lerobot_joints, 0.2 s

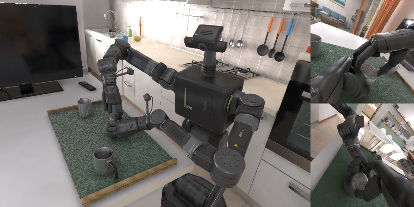R joints 149 62 -130 116 -53 52 156, 428 -204 99, -1 0 -100, 44 90 0, 52, tips 15 13 125, 24 80 126, 6 80 125, -10 43 56, -22 42 51. L joints 83 15 -84 113 -153 47 -53, 429 -205 57, -13 -87 -47, -99 15 0, 52, tips 15 -12 124, 21 -78 125, 4 -80 125, -13 -79 122, -27 -87 110. Torso joints 195. Base. Camera 895 448 561, -66 -60 -45, -69 72 6
{"right_j1.pos": 149.2, "right_j2.pos": 61.6, "right_j3.pos": -130.5, "right_j4.pos": 115.7, "right_j5.pos": -53.4, "right_j6.pos": 52.1, "right_j7.pos": 156.2, "right_grip.pos": 54, "right_thumb_x.pos": 15.2, "right_thumb_y.pos": 13.2, "right_thumb_z.pos": 124.6, "right_index_x.pos": 24.2, "right_index_y.pos": 79.7, "right_index_z.pos": 125.5, "right_middle_x.pos": 5.6, "right_middle_y.pos": 79.8, "right_middle_z.pos": 125.5, "right_ring_x.pos": -10.0, "right_ring_y.pos": 43.3, "right_ring_z.pos": 55.7, "right_little_x.pos": -22.0, "right_little_y.pos": 42.2, "right_little_z.pos": 50.6, "left_j1.pos": 83.0, "left_j2.pos": 15.3, "left_j3.pos": -83.6, "left_j4.pos": 112.6, "left_j5.pos": -153.2, "left_j6.pos": 46.9, "left_j7.pos": -52.7, "left_grip.pos": 54, "left_thumb_x.pos": 15.1, "left_thumb_y.pos": -12.4, "left_thumb_z.pos": 124.2, "left_index_x.pos": 21.0, "left_index_y.pos": -78.5, "left_index_z.pos": 125.5, "left_middle_x.pos": 4.3, "left_middle_y.pos": -80.2, "left_middle_z.pos": 125.2, "left_ring_x.pos": -12.6, "left_ring_y.pos": -78.5, "left_ring_z.pos": 121.6, "left_little_x.pos": -27.5, "left_little_y.pos": -87.4, "left_little_z.pos": 109.8, "t1.pos": 195.1, "forward.pos": 0.0, "left.pos": 0.0, "turn_left.pos": 0.0}

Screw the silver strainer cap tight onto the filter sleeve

{"right_j1.pos": 147.1, "right_j2.pos": 62.3, "right_j3.pos": -127.6, "right_j4.pos": 115.4, "right_j5.pos": -54.2, "right_j6.pos": 53.4, "right_j7.pos": 156.5, "right_grip.pos": 41, "right_thumb_x.pos": 15.2, "right_thumb_y.pos": 12.2, "right_thumb_z.pos": 124.6, "right_index_x.pos": 24.2, "right_index_y.pos": 80.7, "right_index_z.pos": 125.5, "right_middle_x.pos": 4.6, "right_middle_y.pos": 79.8, "right_middle_z.pos": 125.5, "right_ring_x.pos": -10.2, "right_ring_y.pos": 43.5, "right_ring_z.pos": 55.6, "right_little_x.pos": -21.6, "right_little_y.pos": 42.2, "right_little_z.pos": 50.5, "left_j1.pos": 83.1, "left_j2.pos": 15.3, "left_j3.pos": -83.5, "left_j4.pos": 112.7, "left_j5.pos": -153.1, "left_j6.pos": 47.1, "left_j7.pos": -52.6, "left_grip.pos": 39, "left_thumb_x.pos": 17.7, "left_thumb_y.pos": -49.4, "left_thumb_z.pos": 115.1, "left_index_x.pos": 20.2, "left_index_y.pos": -58.2, "left_index_z.pos": 121.7, "left_middle_x.pos": 4.1, "left_middle_y.pos": -69.0, "left_middle_z.pos": 123.1, "left_ring_x.pos": -12.6, "left_ring_y.pos": -72.6, "left_ring_z.pos": 120.9, "left_little_x.pos": -27.6, "left_little_y.pos": -88.5, "left_little_z.pos": 109.8, "t1.pos": 194.5, "forward.pos": 0.0, "left.pos": -0.1, "turn_left.pos": 0.0}
